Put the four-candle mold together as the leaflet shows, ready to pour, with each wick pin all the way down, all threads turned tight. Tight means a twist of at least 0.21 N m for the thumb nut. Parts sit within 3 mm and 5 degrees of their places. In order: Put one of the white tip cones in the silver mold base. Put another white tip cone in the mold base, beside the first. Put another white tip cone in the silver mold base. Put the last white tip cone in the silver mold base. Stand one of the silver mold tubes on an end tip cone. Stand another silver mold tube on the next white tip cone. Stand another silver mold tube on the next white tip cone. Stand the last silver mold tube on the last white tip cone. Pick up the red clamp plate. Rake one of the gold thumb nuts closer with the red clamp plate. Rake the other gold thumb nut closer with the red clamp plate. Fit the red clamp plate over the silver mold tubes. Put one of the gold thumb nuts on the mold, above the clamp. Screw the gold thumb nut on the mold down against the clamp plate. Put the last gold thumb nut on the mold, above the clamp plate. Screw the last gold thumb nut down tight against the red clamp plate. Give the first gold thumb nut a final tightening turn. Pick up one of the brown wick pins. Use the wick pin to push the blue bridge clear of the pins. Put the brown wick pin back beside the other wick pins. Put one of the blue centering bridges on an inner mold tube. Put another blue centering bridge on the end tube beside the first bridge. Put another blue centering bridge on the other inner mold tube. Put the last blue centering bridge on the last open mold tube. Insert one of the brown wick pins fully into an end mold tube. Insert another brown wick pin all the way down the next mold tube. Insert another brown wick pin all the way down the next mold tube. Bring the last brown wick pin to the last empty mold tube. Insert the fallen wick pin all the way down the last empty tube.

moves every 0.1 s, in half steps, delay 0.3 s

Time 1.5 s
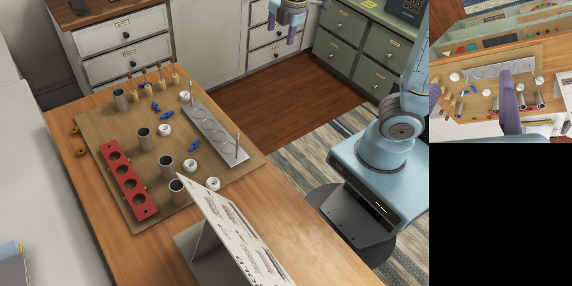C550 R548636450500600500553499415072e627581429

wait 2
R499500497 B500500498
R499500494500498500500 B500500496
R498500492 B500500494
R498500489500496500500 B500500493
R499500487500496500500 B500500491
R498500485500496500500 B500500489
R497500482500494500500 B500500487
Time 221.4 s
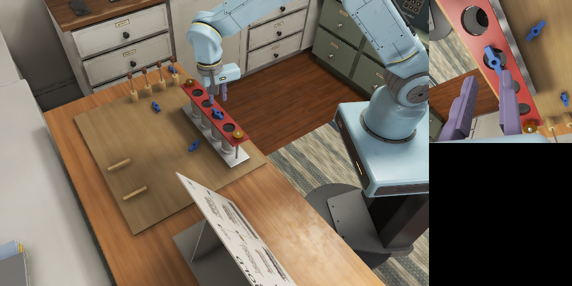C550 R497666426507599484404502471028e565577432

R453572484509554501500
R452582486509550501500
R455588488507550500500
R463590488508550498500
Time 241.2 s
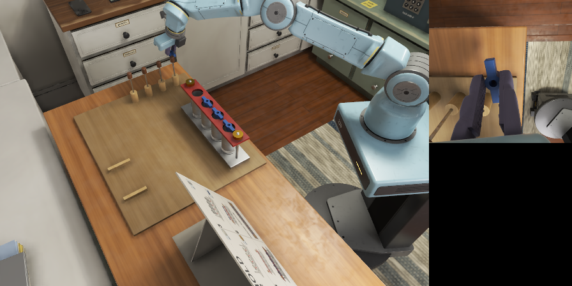C550 R457689518477594524573500568017e546626480

R538476410498506499500
R541478410498506499500
R540478407498506499500
R540478407500506500500
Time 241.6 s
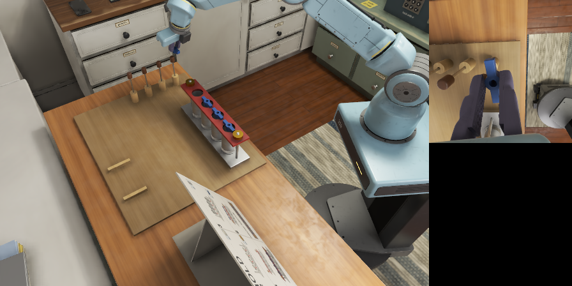C550 R464675501478594526575500566017e554604475

R539480409500506500500
R539480409
R539484409499504497500
R537492412498506499500
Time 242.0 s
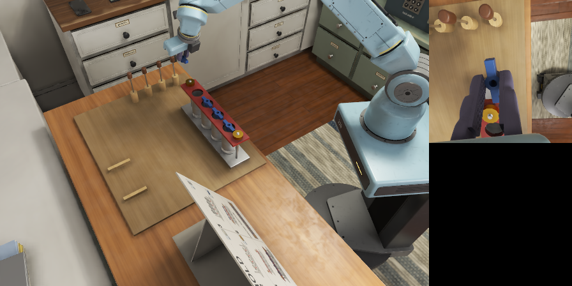C550 R474670481479594526578500562017e560590466

R530524431
R519556455500502500500e485508486
R508560479
R503542492
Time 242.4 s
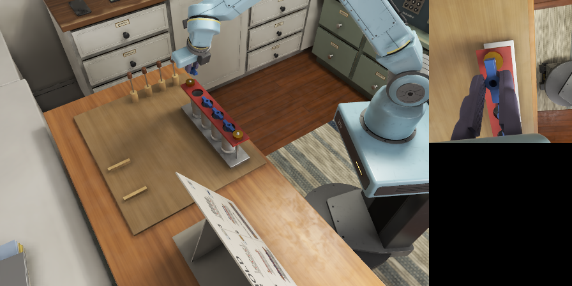C550 R482667461480594527581500559017e565580455

R501520498
hold
hold
hold
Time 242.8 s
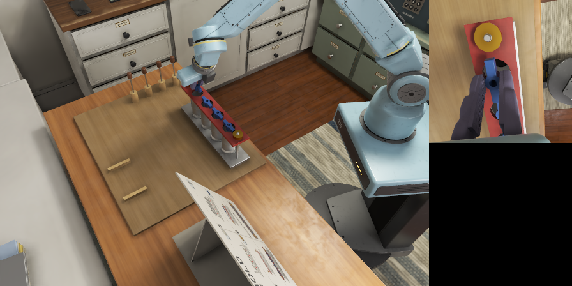C550 R485677455480594527581500559017e562583453

R500504500501502503500
R500508500501504506500
R500510500
R499510502
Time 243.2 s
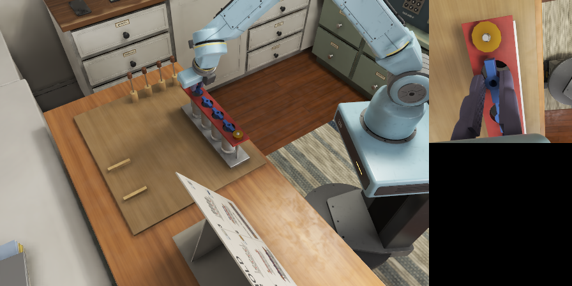C550 R485678455480594527581500558017e562583453

R499510502
R502510501500500500510
R502506501500500500508
R500502500
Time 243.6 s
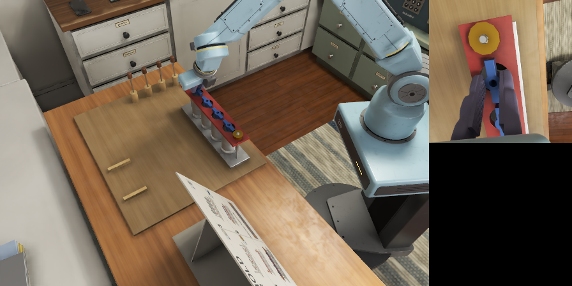C550 R485681456478594528582502557017e561583452

hold
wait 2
R502496501
R502490501
R502470501
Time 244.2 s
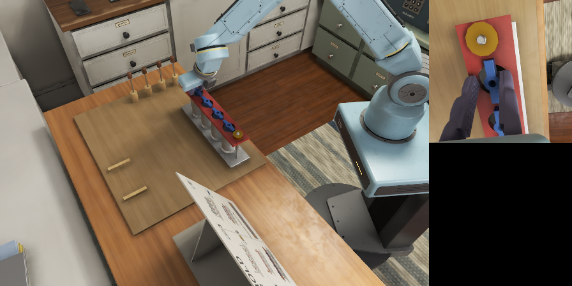C550 R485682456478594528582502557025e561584452

R497452508502502501509
R482458539502508501500
R464476572503514499500
R454492594504518500500
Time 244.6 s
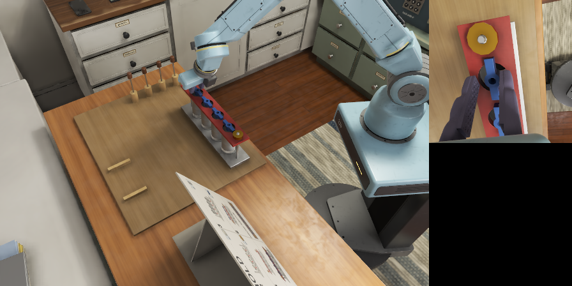C550 R485679456478594528582502557025e562582452

R454500594506520502500
R453504596506520502500
R450506596504520500500
R454504594504518500500
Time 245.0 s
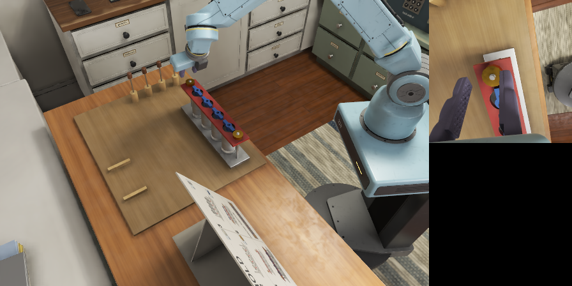C550 R479672469481593532587501549034e561585456

R457504586506518502500
R472514558503512502500
R484522528502506501500
R496514510
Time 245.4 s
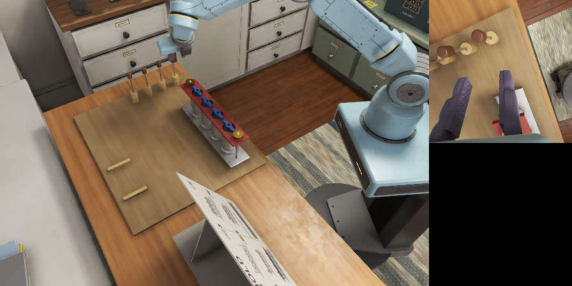C550 R468673490486592538593500536034e552598462

R499506502
hold
hold
R491510499502498501492
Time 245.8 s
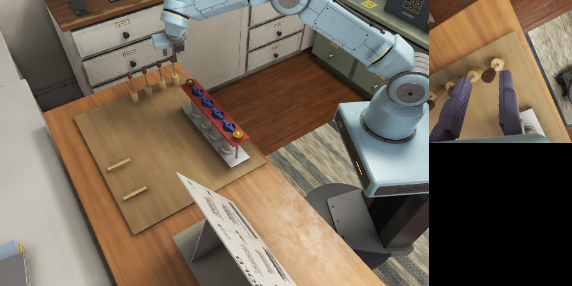C550 R464677498488591540596500530034e548606465

R485522498
R488530497
R494530498
R496518500
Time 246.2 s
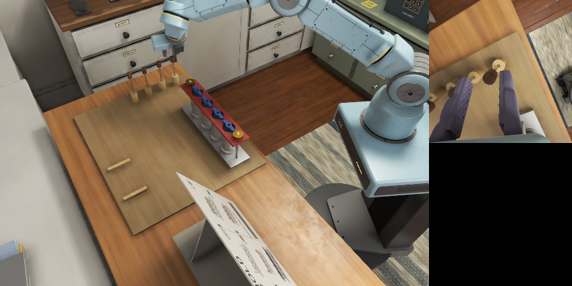C550 R463678498487590541595500530029e548607465

hold
hold
R501500498500500500483
hold
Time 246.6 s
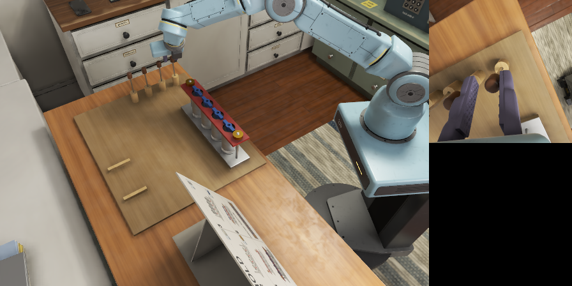C550 R461683498487590541595500530026e545611464

hold
hold
hold
hold
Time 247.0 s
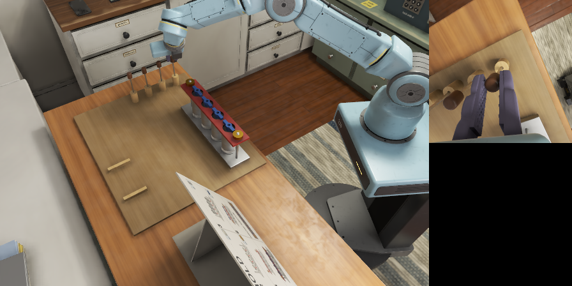C550 R462683498487590541595500531015e545611464

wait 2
R500484500
R500464500
R500434500
R501410498
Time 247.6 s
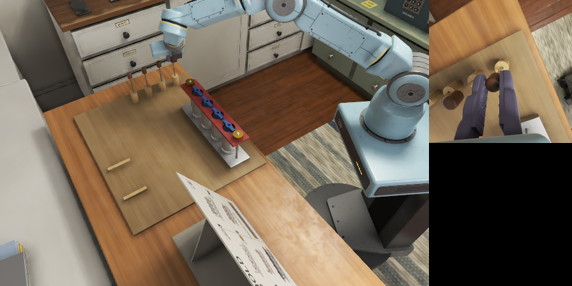C550 R462683498487590541595500530014e545611464

R504398493
R510400485500502500500
R524416463500504500500
R538440437500506500500e536434473
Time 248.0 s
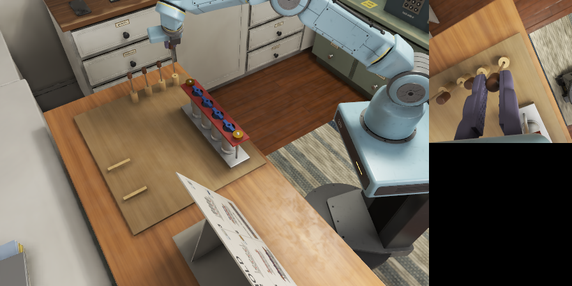C550 R462667498487590541595500531014e547606463

R547466419501508498500
R552486412501508498500
R553496410500510500500
R554498409500510500500
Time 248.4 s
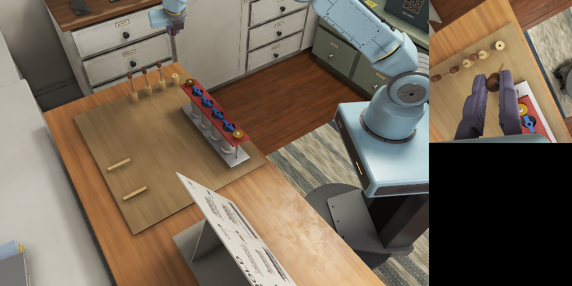C550 R467651490487590541596501528014e554594458

R554500409498508499500
R552498407498508499500
R552498407500510500500
R552498407501510498500
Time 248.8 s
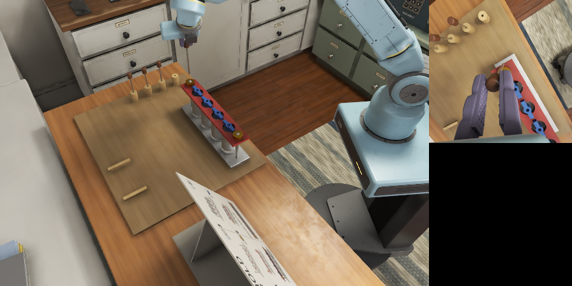C550 R480649467491590543598500521014e563581448

R554498409501508498500
R554498409500508500500
R554498409500508500500
R551498409500510500500
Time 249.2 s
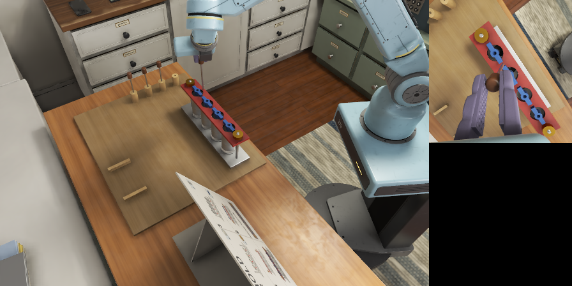C550 R490649449493590543599500515014e570574439

R550498411500510500500
R548498417500508500500
R534510443
R514520474499502497500e493504496
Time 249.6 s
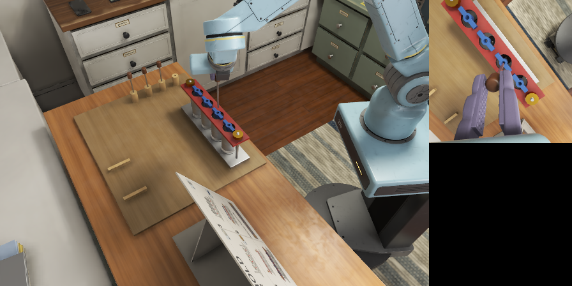C550 R504648427496590544600501508014e576569430

R504516490e491504504
hold
hold
hold
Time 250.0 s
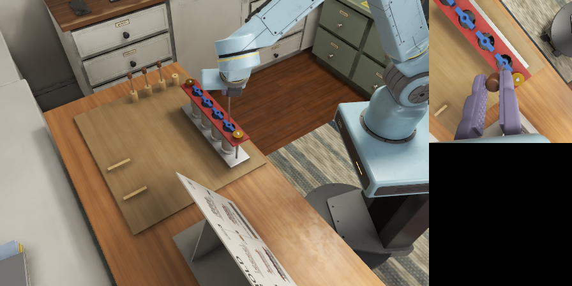C550 R510650417498590544600500505014e578568425

hold
hold
R502508501501500503500
R501516503
R502518501501500503500
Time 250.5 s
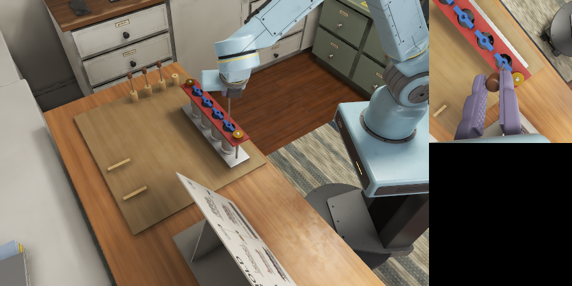C550 R510651416498590544600500504014e578568425

R500522500
R500536500
R500552500
R500564500
